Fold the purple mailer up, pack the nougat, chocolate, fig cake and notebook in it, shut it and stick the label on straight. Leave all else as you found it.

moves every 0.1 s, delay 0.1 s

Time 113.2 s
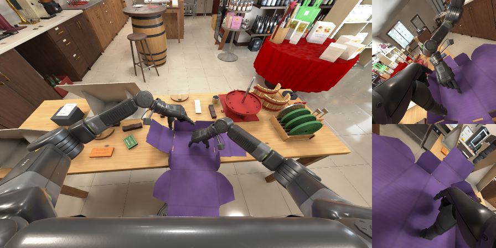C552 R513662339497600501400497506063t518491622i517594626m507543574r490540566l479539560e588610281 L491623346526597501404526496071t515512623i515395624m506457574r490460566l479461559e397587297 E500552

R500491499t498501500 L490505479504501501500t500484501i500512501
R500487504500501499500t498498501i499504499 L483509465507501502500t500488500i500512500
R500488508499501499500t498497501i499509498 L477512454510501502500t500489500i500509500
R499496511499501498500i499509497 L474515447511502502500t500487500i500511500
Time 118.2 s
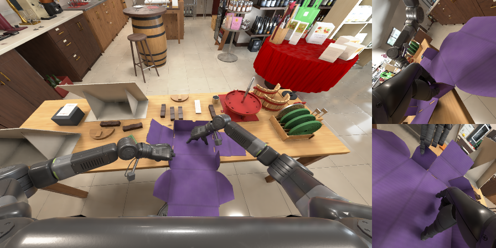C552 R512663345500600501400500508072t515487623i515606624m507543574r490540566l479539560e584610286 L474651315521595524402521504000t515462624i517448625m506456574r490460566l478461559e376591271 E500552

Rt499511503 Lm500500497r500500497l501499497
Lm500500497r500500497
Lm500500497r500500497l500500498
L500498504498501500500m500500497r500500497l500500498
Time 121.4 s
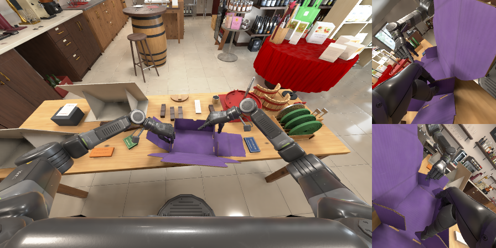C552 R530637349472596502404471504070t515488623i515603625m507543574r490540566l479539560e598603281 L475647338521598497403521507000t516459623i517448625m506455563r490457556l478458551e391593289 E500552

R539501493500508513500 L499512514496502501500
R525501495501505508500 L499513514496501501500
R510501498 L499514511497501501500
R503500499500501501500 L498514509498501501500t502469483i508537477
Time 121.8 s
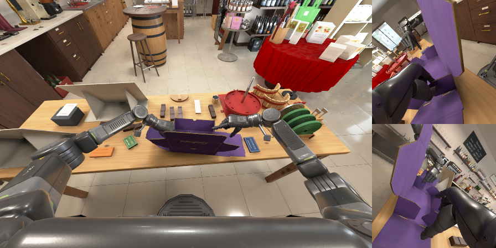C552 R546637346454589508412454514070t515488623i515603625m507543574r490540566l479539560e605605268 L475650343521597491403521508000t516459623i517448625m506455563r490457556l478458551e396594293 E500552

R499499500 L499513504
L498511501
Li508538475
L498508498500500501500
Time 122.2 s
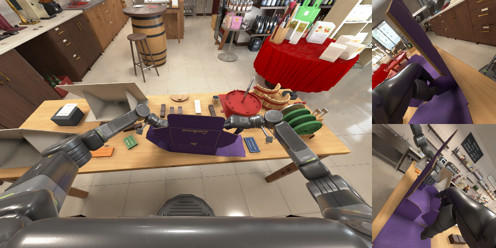C552 R547637346453588508413453515070t515488623i515603625m507543574r490540566l479539560e605605267 L475653346520597488403521508000t516458623i517447626m506455563r490457556l478458551e400595295 E500552

hold
hold
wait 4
Rt502501500i500504499
Rt527518502i502512495m499500511r500499503
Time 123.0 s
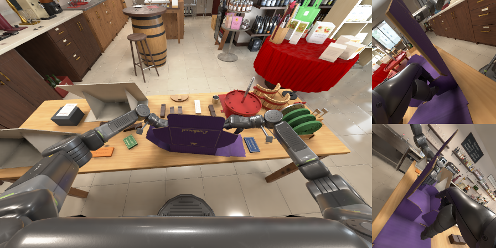C552 R547637346454588508413453515070t516488623i515604624m507543574r490540566l479539560e605605268 L475653346520597488403521508000t516458623i517448626m506455563r490457556l478458551e400595295 E500552

Rt553548492i506526486m497520540r499505528l500498509
Rt555576473i509531480m497570548r495542553l494513535
Rt523587456i509525480m499602517r493587538l484553541
Rt490569460m501582489r494596500l479580514
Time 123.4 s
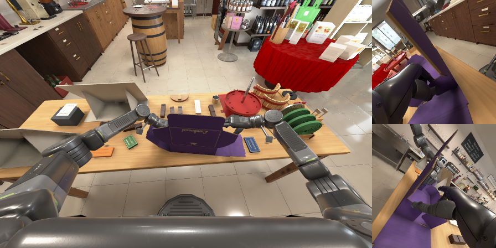C552 R547637346454588508413453515047t578548607i523634607m503588626r487561613l478544586e605605268 L475653346520597488403521508000t516458623i517448626m506455563r490457556l478458551e400595295 E500552

Rt479538478i502505494r498557483l485566490
Rt485514493i501504495m500510491l495530485 Lt501470484
Rt490506498m500507493r500508492l501509492
R498505501498501501500l501504496
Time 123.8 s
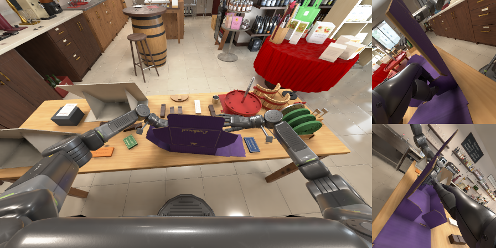C552 R547637346454588508413453515028t560601576i526639602m504649606r483639604l459619589e605605268 L475653346520597488403521508000t516458623i517448626m506455563r490457556l478458551e400595295 E500552

R495520503495502504500l501503497e492506503 L498507498
R491536504493504507500t499501499 L498506498
R489546505491505509500t501500499 L498505497e498499499
R489546504492505508500t501500500 L498504497e497498499
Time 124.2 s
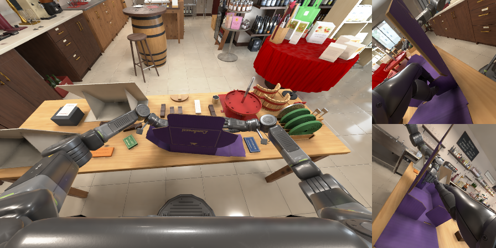C552 R544649347446584502418447523027t556604574i526640602m504653602r483645598l460622585e599610269 L475653346520597488403521508000t516458623i517448626m506455563r490457556l478458551e400594295 E500552

R493535502495503504500t499500500 L498503497
R497523500t499500500 L498502497
R499514499500500500500t498501500 L498501496
R498509497t501500500
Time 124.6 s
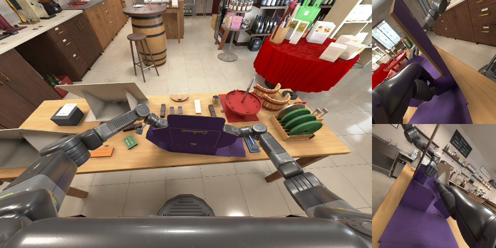C552 R542659348443582500421445528028t556604574i526640602m504653602r483645598l460624584e594613271 L475652345520597488403521508000t516458623i517448626m506455563r490457556l478458551e399594295 E500552

R498507494t501500500
R498506492r499500500 Li508539474
R499505491t501499500 L499504499
R499505490
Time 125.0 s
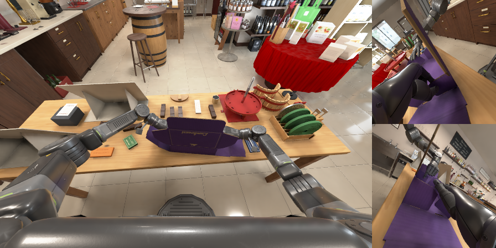C552 R541661346442582502422444526028t557604574i526640602m504653602r483645597l461626581e593614270 L475652345520597488403521508000t516458623i517448626m506455563r490457556l478458551e399594295 E500552

R499505489t499500500l499497504
R499504490
R499504490l498496505
R499504492498500499500l498495506
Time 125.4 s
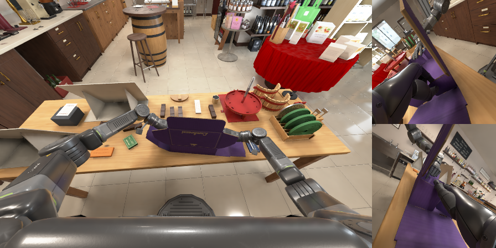C552 R541662343442582502421444526028t556603574i526640602m504653602r482645597l461626581e594615267 L475652345520597488403521508000t516458623i517448626m506455563r490457556l478458551e399594295 E500552

R499505495500500499500l498494507
R499506498501500499500l499494507
R499507500501500499500t499500500l499493507
R500508500501500499500t499500501l498493507 L499504499500500500500
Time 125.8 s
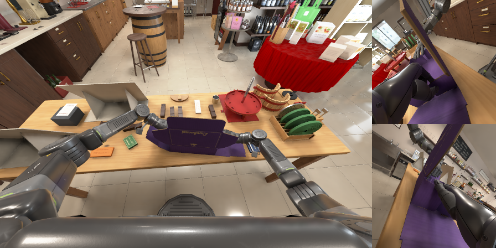C552 R540662342442582504421443525027t555604573i527640602m504653602r482645597l461624584e595615265 L475652345520597488403521508000t516458623i517448626m506455563r490457556l478458551e399594295 E500552

R500508500
hold
Ri500503496 L499503498
Rt501498503
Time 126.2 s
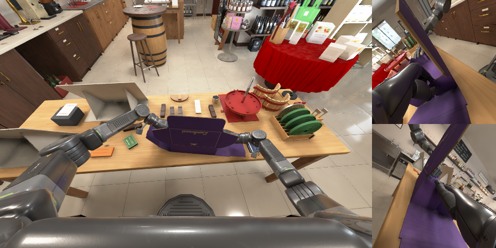C552 R540663343442581506422442523026t554605573i526640601m504653602r482645597l461623585e594616265 L475652345520597488403521508000t515458623i517448626m506455563r490457556l478458551e399594295 E500552

Rl497495506
hold
Rt501498504
Rt502498503l497493507
R501508499497501498500t502498503l497492507 Lt501471485i508539473
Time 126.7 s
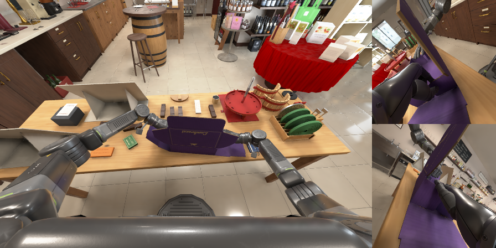C552 R540662343442581506422442523027t555604574i526640601m504653602r482645597l460623585e594616265 L475652345520597488403521508000t515458623i517448626m506455563r490457556l478458551e399594295 E500552

R501508499t500498504l497493507 L500500501500500500500
Rl497495505
L500500500
Rt503497504
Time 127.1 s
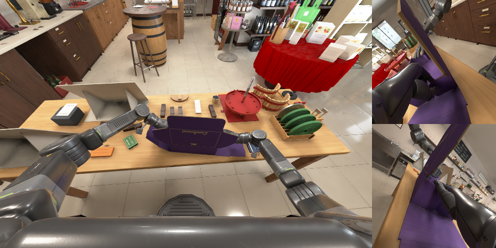C552 R540662343442581507422442523027t555604575i526640601m504653602r482645597l460622586e594616265 L475652346521597488403522507000t515459623i517448625m506455563r490457556l478458551e400594296 E500552

Rt503497503 L500500501500500500500
Rt503497503
Rt501498503
Rl497495505
Rl497495504 Lt501471485i508537475
Rt502497503 Lt500486494i503519491
Rt503497503l497496503 Lt500501500i500499500
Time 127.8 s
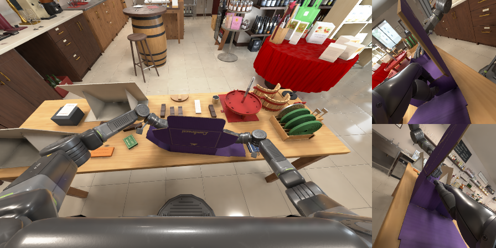C552 R540662343442581506422442523028t556604574i526640601m504653602r482645597l460622586e594616265 L475652346521597488403522507000t515459623i517448625m506455563r490457556l478458551e400594296 E500552

Rt502497503l497496504 Lt500502500i500498500
Lt499502500i499498500
Rl498495505 Lt500502500i500499500
Lt500503500i500497500
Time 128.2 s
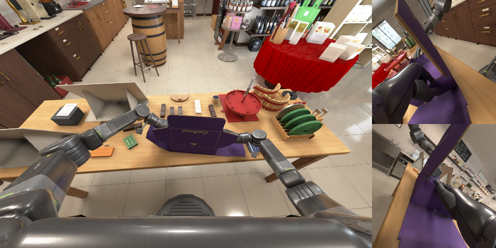C552 R541662343442581506422442524028t555604575i526640601m504653602r482645597l459623584e594616265 L475652346521597488403522507000t515462623i517445626m506455563r490457556l478458551e400594295 E500552

Rt502498503 Lt500509501i499490500m500501504r500502504l500501501
Rt501498503 Lt499510501i498489500r500501503l501502505
Rt502498502 Lt500507501m500502505r500503504l500502504
Lt500504500i499496500m500500506r500501505l500500504
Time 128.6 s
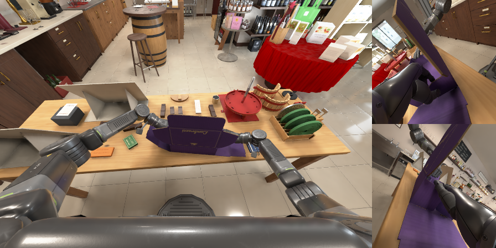C552 R541662343442581506422442523028t555604575i526640601m504653602r482645597l460622585e594616265 L475652346521597488403522507008t515469624i516437626m506456566r490459559l478459552e400594295 E500552

Rt503497502l499495506 Lm500500505l500501504
Lt500501500m500499504r500499503l501501504
Rl499495506 Lr500500502
Rt505497502l498495505 Lm500500502r500500502
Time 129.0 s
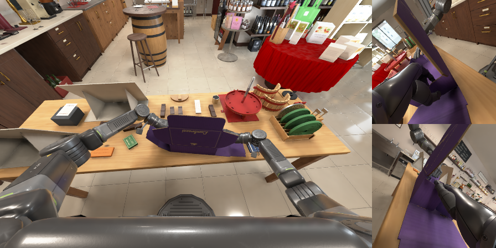C552 R541662343442581506422442523028t555604574i526640601m504653602r482645597l460623585e594616265 L475652346521597488403522507013t515473624i515433626m507457573r490459564l478461559e400594295 E500552

Rt506497502
hold
Rt502498502l498495505 L500497499
Rt500498503 L499493498
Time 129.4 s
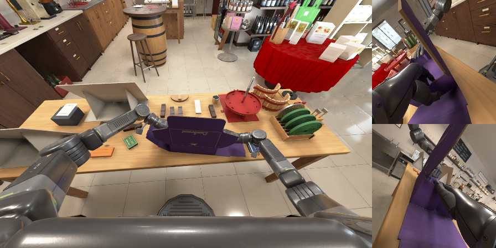C552 R541662343442581506422442524028t558603574i526640601m504653602r482645597l460623585e594616265 L475652346521597488403522507013t515473624i515433626m507457574r490460566l479461559e400594295 E500552

L499483498501501501500
Rl497494505 L499473499
L500467500
Rt501497503 L500468500
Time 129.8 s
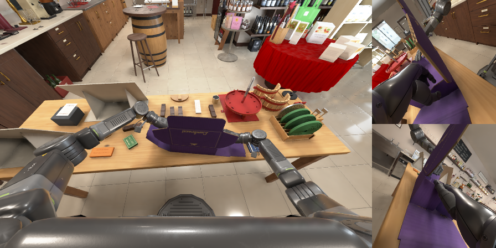C552 R541662343442581506422442523028t556604574i526640601m504653602r482645597l460622585e594616265 L475646345520597489403521508013t515473624i515433626m507457574r490460566l479461559e397592295 E500552

Rl498494506 L500475500
Rt501498503 L500485501
L500493501
hold
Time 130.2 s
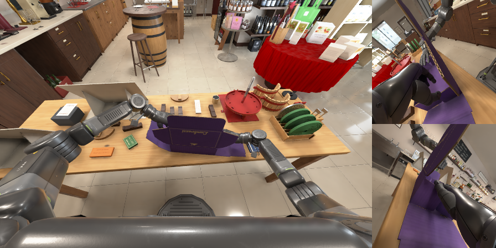C552 R541662343442581506422442524028t554604574i526640601m504653602r482645597l460622586e594616265 L475636345520597489402521508013t515473624i515433626m507457574r490460566l479461559e395588296 E500552

Rl498495505 L501499500
Rt502497502
Rt503497502
Rt502498502l498495505
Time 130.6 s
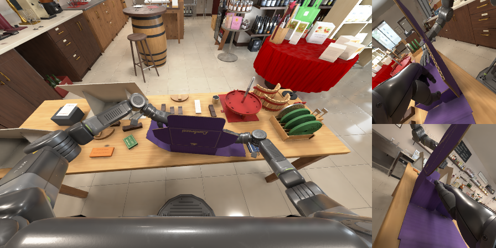C552 R541662343442581506422442523028t554604574i526640601m504653602r482645597l460622586e594616265 L475635345520597489403521508013t515473624i515433626m507457574r490460566l479461559e395588296 E500552

Rt506497502
L500500500
Rt503497502l498495505 L500500499
Rt501498502
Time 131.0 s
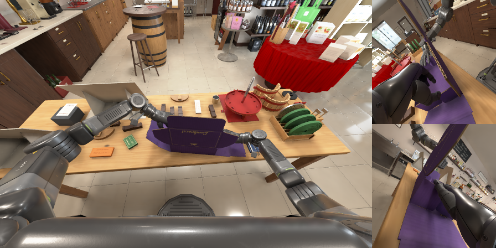C552 R541662343442581506422442523028t556604574i526640601m504653602r482645597l460622586e594616265 L475635345520597489403521508013t515473624i515433626m507457574r490460566l479461559e395588296 E500552

hold
Rt500498503
Rt499498503
Rt498499503
Lt500505501i500493501m499500505
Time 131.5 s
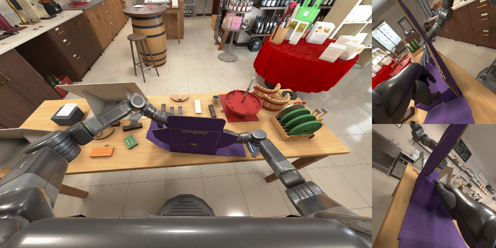C552 R541662343442581506422442523028t554604574i526640601m504653602r482645597l460622585e594616265 L475635345520597489403521508013t515473624i515433626m507457574r490460566l479461559e395588296 E500552

Rt499499503 Lt500517502i500480502m498494525
Rt499499503 Lt500530501i506469500m498469545
Rt497499503 Lt500532498i506473498m498447543
Lt500522497i506482497m501450523
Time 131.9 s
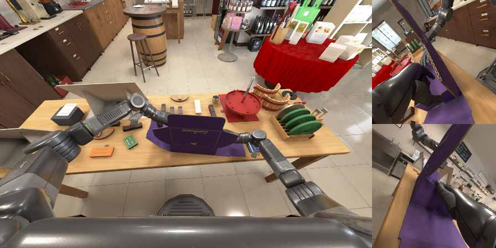C552 R541663343442581506422442523027t551605575i526640601m504653602r482645597l460622585e594616265 L475635345520597489403521508058t515497626i518406627m503440613r490460566l479461559e395588296 E500552

Rt498499502 Li504492498m503466505
Ri500503496 Lm502485499
Lm501493499
Rt500499502
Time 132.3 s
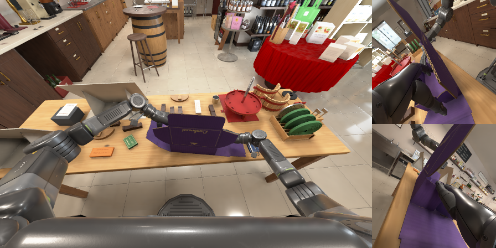C552 R541663343442581507422442523027t549605575i526641601m504653602r482645597l460622585e594616265 L475635345520597489403521508096t515512623i523394624m506396626r490460566l479461559e395588296 E500552

hold
R501506499t500500501l499495506
R501505499t499500501
R501504499t499500501l499495505
Rt500499501l498496504
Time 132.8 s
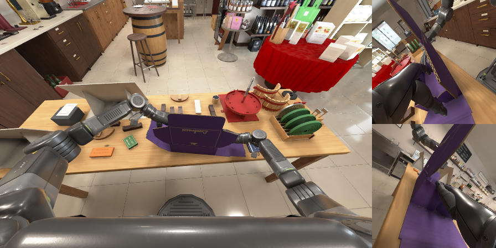C552 R541662343442581507421443523026t549605575i526641601m504653602r482645597l461623585e594616265 L475635345520597489403521508096t515512623i523394624m506394625r490460566l479461559e395588296 E500552

Rl498496504
hold
R501504499t500500501
Rt499500500
Rl497496505
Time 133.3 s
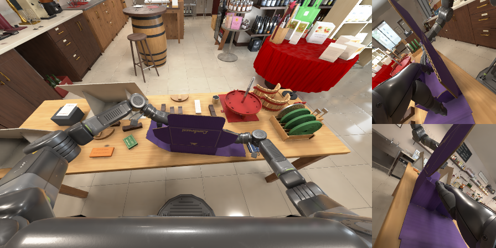C552 R541662343443582506421443523027t550605575i526641601m504653602r482645597l461623585e594616265 L475635345520597489403521508096t515512623i523394624m506394625r490460566l479461559e395588296 E500552

Rt499500500
Rl497496504
hold
hold
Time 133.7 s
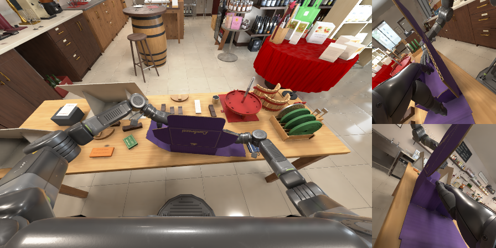C552 R541662343443582506421443523026t550605574i526641601m504653602r482645597l460623585e595616265 L475635345520597489403521508096t515512623i523394624m506394625r490460566l479461559e395588296 E500552

Rl498496504
hold
R501504500
R501504501
hold
R501504502
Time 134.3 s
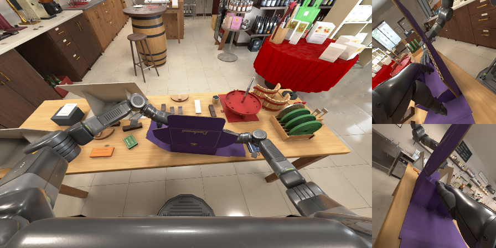C552 R541662343443582506421443523026t550605574i526641600m504653602r482645597l460623585e594616265 L475635345520597489403521508096t515512623i523394624m506394625r490460566l479461559e395588296 E500552

hold
hold
Rl499495505
hold
hold
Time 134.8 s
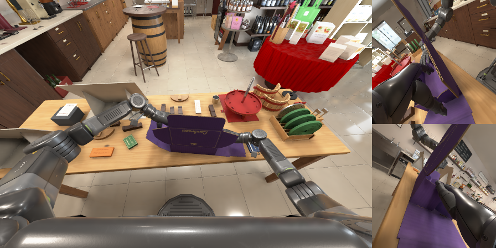C552 R541662343443582507421443523026t550605574i526641600m504653602r482645597l460623585e594616265 L475635345520597489403521508096t515512623i523394624m506394625r490460566l479461559e395588296 E500552

hold
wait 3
L487492507501496497500t500491501i500509501m500506500
Rl498496504 L473484514503492493500t500485501i500514501m500512500e480494487
R500503500496500499500 L460476520504488490500t500486500i500514500m500512500e472492480
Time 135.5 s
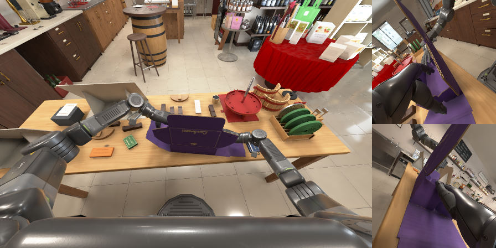C552 R541662343443582507421443523026t550605574i526641600m504653602r482645597l460623585e594616265 L470632347524597491403525504086t515503624i523403625m506400625r490460566l479461559e391587293 E500552

L456474522505486488500t500488500i500512500m500512500e473493478
R501503500 L452474524505486488500t500487500i500512500m500512500
L452480522505487488500t500493500i500506500m500512500
L452499516504489487500t500495500i500505500m500506500
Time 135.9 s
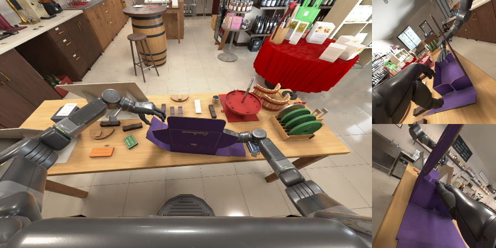C552 R541662343443582505421443523027t550605574i526641600m504653602r482645597l460623585e594615266 L453623357540591504409540488056t515488624i523418625m506416625r490460566l479461559e382585285 E500552

L452519509504492486500t500497500i500504500m500505500
L458535504503495486500t500496500i500503500m500502500
R501505500 L467542503503496487500t501484498i500507499m500508498r500500498l500500498
R501506500498501499500 L486546501502498489500t500498500i500502500m500502500r500500501l500500501e519524502
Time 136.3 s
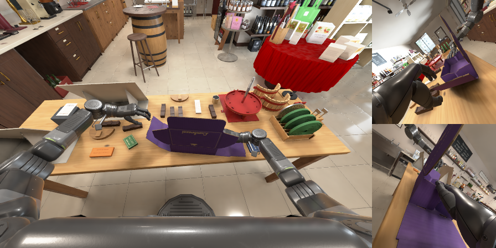C552 R541662343443582505421443523027t550605574i526641600m504653602r482645597l460623585e595615266 L437631360555583512419556483048t515484624i523421625m506420625r490460566l479461559e381590279 E500552

R501506500 L504543499502500491500t500503500i500499500r500500501l500500501e523522508
R501506500 L523527498501503494500
R501506500498500499500t499500501 L534511497500505497500
L540500496500507498500
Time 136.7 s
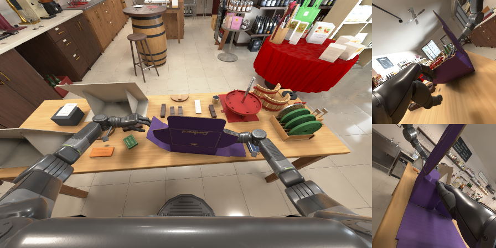C552 R541662344443582507421443523026t550606574i526641600m504653602r482645597l460623585e594616266 L442645359565575512426566486047t515484624i523422625m506422625r490460566l478461560e391600282 E500552

Ri501503496 L540499496500507498500
L538499496501508497500
Rl499496505 L537499496501510496500
Rt500499501 L534499496500511494500m500499500e523503518
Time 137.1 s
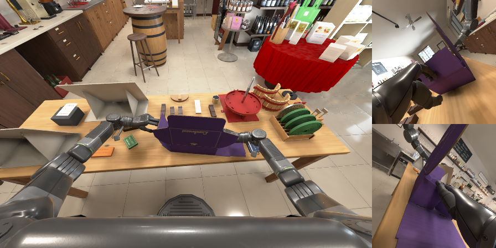C552 R541663344443582507421443523026t550606574i527641600m504653602r482645597l460624584e594616266 L458645357569572505428569495047t515484624i523422625m506422625r490460566l478461560e397603285 E500552

L532499497500511493500e526501520
Rl498494506 L529499498500510491500
Rt500500501l498494506 L527499498499510490500
L523498498499508493500
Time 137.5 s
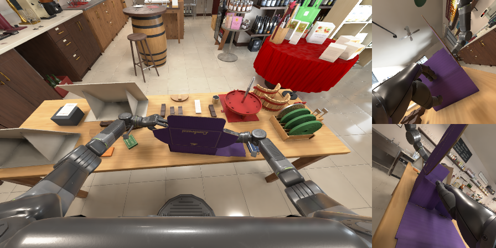C552 R541662344443582507421443523026t550606574i527641600m504653602r482645597l461623585e594616266 L469644355577563494437577505047t515484624i523423625m506421625r490460566l478461560e409604293 E500552

Rt499500501 L522497497500506497500i501497501
Rt501499501 L519497497501504503500
Rt502498501 L516498498501503509500
L511499498502501514500
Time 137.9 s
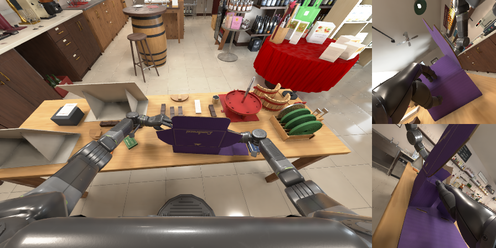C552 R541662344442581507422443523026t551606574i527641600m504653602r482645597l458622585e594616266 L476643354577563490437577509046t515484624i524421626m506424624r490460566l478461560e414603295 E500552

Rt500499502l501496505 L509501498503500517500m501495502
Rt499499502l502496505 L507503498503500519500m501494503
Rt498500502 L508503498502500520500i500501500m501493503e485487503
L507504498502500520500
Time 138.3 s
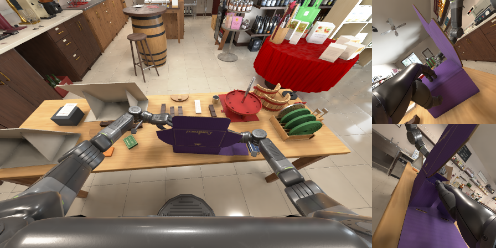C552 R541662344442581507422443524027t550605574i527641600m504653602r482645597l459623585e594616266 L478643354561579492422561512048t515484624i524421626m507422625r490460566l478461560e408601295 E500552

Rl502496504 L505505499503500520500
Rt499499501l502496504 L505505499503500519500
Rt500499501l502496504 L505505499503500519500
Rt502498501 L505506499503500519500m499501500
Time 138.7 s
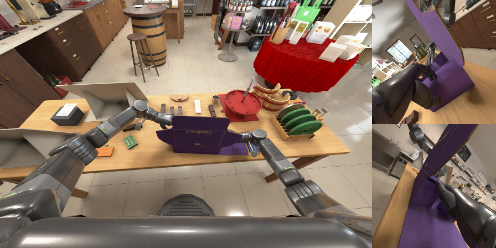C552 R541662344442581507422443524026t549606574i527641600m504653602r482645597l460622585e594616266 L480645354538592494409538513050t515484624i524421626m507418626r490460566l478461560e404596297 E500552

Rt502499501l502496505 L505507499503500519500m499502500
Rt501499501 L504508499503500519500i499501499m499503499
L503508499502500520500e506483513
L503508499503499519500m500502499e508483514
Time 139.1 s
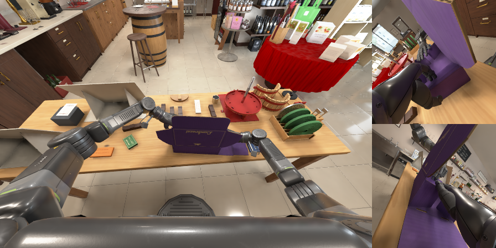C552 R541662344442581506422443524027t551605574i527641600m504653602r482645597l460623585e594616266 L481648353513599498402514515048t515484624i523421625m506420626r490460566l478461560e405590301 E500552

L502508499503499519500
L502509499503500519500m500502500
Rl501496504 L502509499503500518500i501501501
L501509500503500516500
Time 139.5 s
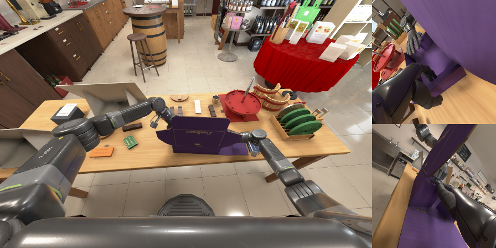C552 R541663344442581506422443524027t550605574i527641600m504653602r482645597l461623585e594616266 L481652353485599502402484514048t515484624i523421625m506422625r490460566l478461560e411584307 E500552

Rl500496504 L500508500502500513500
Lm501500500
L499501500500500503500
Rl500496505
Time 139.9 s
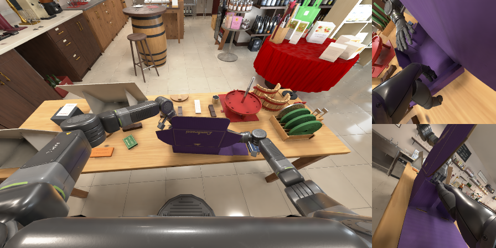C552 R541663344442581506422443524027t550605574i527641600m504653602r482645597l461622585e593616266 L481654353473596504405473514047t515484624i524422626m507422625r490460566l478461560e414582309 E500552

Rt500499502 Lm500499500
Rl500496504
Li499501500
L502500498500499500500
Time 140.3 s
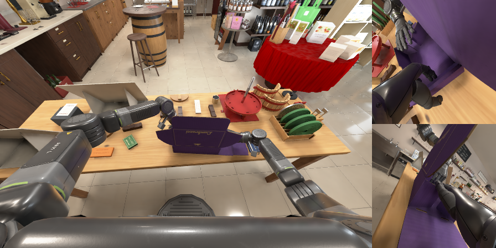C552 R541663344442581506422443524027t550605574i527641600m504653602r482645597l460622586e593616266 L481654353473596504405473514048t515484624i524421626m507421625r490460566l478461560e415582310 E500552

Rl500496504 L507500497500498500500
Rl500496505 L510500497500498500500
L507500498500498500500
Rl501496505 L503500498
